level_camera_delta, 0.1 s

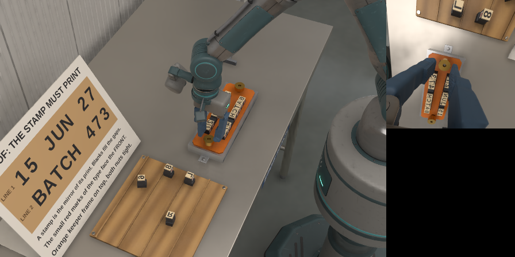R 31 1052 905, -1 100 0, -89 -1 46, 33. Base. Camera 1129, 0 76 66, 100 0 0

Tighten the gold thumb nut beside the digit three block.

R505464498500500500500 B500500500
